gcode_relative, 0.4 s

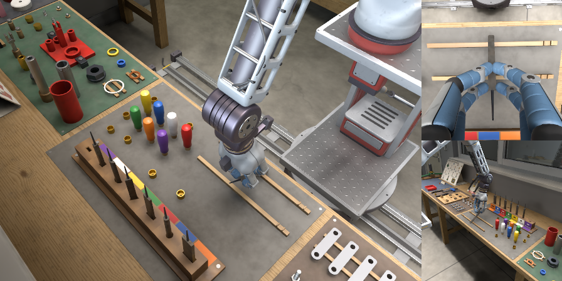R 696 1 80, -26 0 -96, 0 100 0, 0, tips 18 -5 147, 18 8 147, -18 14 147, -18 -13 147. Camera 1086 286 786, -44 -45 -78, -72 69 0

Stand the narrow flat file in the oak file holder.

G91 G1 X-37.5 Y0.0 Z26.7 A0.1 B-16.8 C-0.1 S0.0
M100 (index) 0.0 1.4 0.3
